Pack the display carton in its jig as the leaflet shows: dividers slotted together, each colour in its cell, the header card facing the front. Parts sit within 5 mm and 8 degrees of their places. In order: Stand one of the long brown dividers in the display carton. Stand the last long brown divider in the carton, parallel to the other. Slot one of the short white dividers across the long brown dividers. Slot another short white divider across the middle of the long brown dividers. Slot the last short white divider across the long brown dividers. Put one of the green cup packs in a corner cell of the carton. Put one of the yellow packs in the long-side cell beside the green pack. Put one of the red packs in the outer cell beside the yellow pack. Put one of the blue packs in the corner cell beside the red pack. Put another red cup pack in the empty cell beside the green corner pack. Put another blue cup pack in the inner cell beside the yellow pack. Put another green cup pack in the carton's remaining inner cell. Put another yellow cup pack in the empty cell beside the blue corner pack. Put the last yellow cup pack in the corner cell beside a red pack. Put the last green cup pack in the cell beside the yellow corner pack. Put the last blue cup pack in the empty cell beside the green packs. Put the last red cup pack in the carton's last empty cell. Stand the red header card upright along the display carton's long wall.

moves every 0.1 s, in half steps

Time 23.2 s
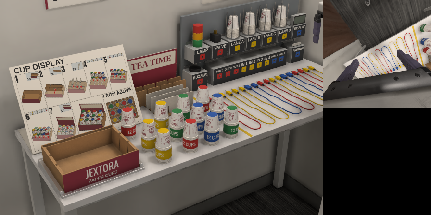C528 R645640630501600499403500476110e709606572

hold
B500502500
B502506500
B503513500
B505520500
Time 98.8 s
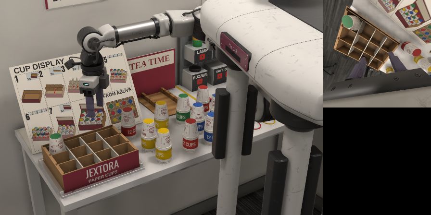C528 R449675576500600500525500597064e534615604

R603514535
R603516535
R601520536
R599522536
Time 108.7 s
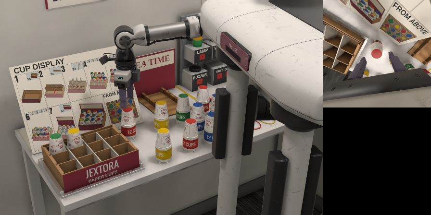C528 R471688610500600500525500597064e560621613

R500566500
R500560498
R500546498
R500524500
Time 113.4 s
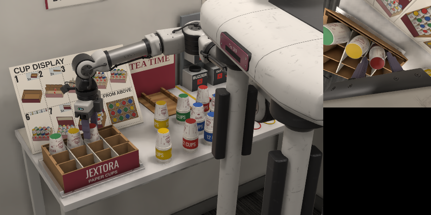C528 R442698581501600500525499597055e528627604

hold
R500484500
R502462500
R509434504
R521416509500500502510
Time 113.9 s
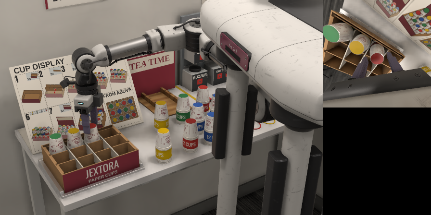C528 R443691581501600500525499597055e529624604

R548416521
R573428532
R592450542
R601468544
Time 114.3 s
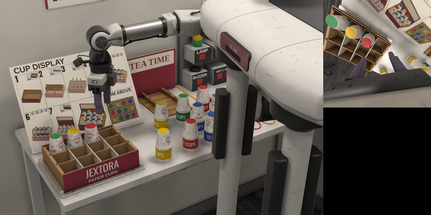C528 R456677587500600501525499597065e543615607

R606484547
R608492546
R608498546
R608504546
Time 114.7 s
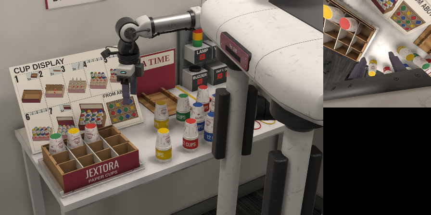C528 R477675595500600500525500597065e566613611

R606510547
R606514547
R605516545
R605516545e609522482
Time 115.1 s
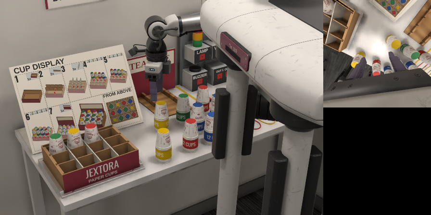C528 R499677604500600500525500597065e589615609

R605518545
R605522543
R602522540
R595520535
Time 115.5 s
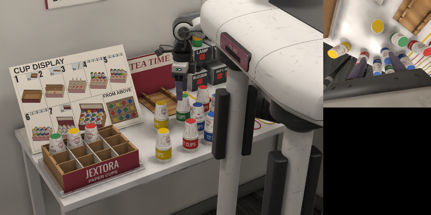C528 R520681612500600500525500597065e610619603

R574516528
R552512519500500500500
R525506510
R509502504
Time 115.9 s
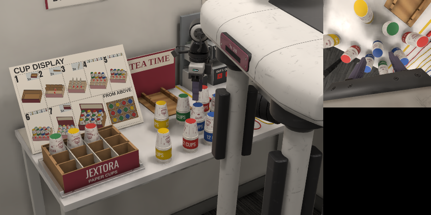C528 R532684617500600500525500597065e620622598

hold
hold
R500516500
R500532502
R500554502
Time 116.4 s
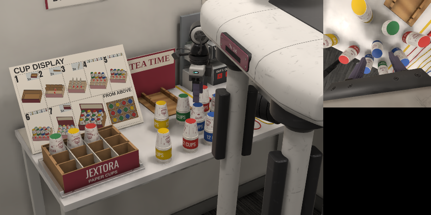C528 R532687617500600500525500597065e620623598

R502564500
R501560498
R500544500
R500524500
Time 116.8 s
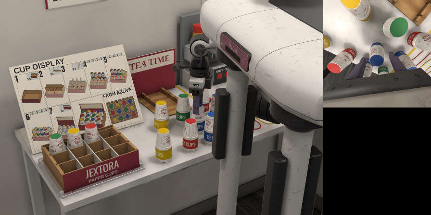C528 R532698617500600500525500597065e620628600

hold
hold
R500500500500500500475
hold
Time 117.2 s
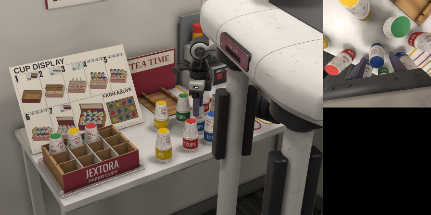C528 R532699617500600500525500597065e620629600

hold
hold
hold
hold
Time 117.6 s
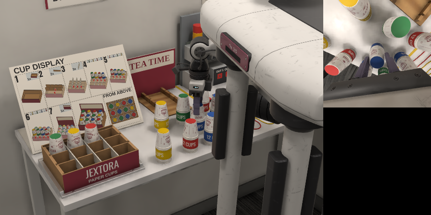C528 R532699617500600500525500597043e620629600

hold
hold
R498484500500500500496
R495468497
R481446490
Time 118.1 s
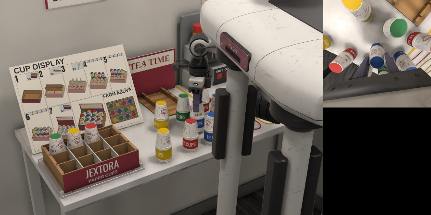C528 R532696617500600500525500597043e619627600

R464436480
R440434471
R422446465
R408460460
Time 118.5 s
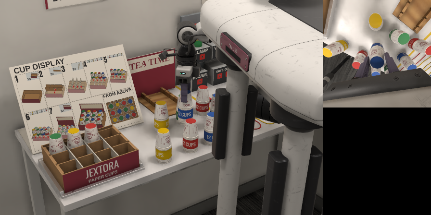C528 R519683611500600500525500597043e610620603

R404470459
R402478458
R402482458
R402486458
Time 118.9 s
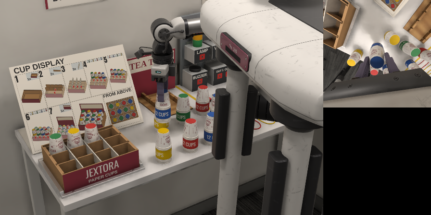C528 R499678602501600500525500597043e591616609

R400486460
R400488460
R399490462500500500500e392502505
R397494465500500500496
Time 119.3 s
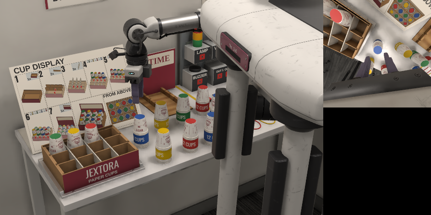C528 R478676595501600500525500597039e569614611

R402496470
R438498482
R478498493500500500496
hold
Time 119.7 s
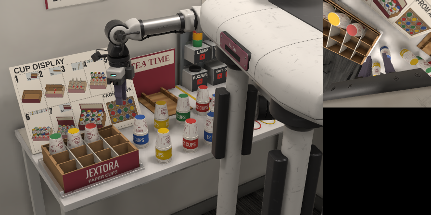C528 R468676592501600500525500597031e555615610

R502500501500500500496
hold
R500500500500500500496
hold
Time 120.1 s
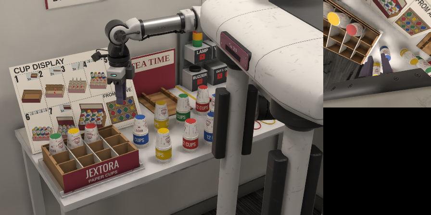C528 R468676592501600500525500597023e555615610

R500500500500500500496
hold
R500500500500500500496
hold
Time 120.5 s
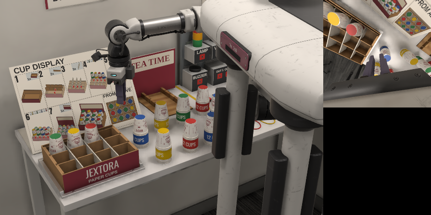C528 R468676592501600500525500597015e555615610

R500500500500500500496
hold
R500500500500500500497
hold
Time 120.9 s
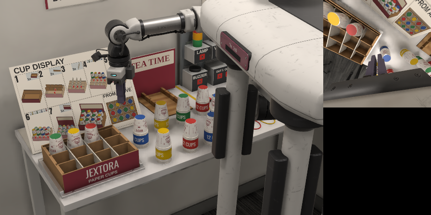C528 R468676592501600500525500597006e555615610

R500500500500500500497
R504502501500500500540
R518510506500500500540
R536520512500500500540
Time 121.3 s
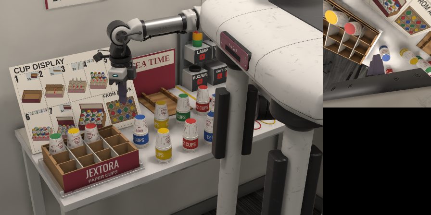C528 R469676592501600500525500597000e557615610

R554530518500500502540
R560534521500500502540
R553530516500500502538
R535520510
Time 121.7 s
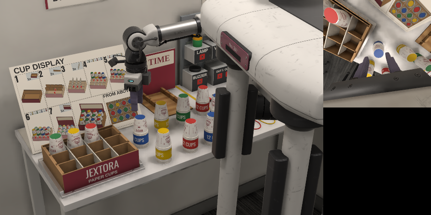C528 R480682596500600500525500597047e568617612

R517510504
hold
R500500500
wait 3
R500514500
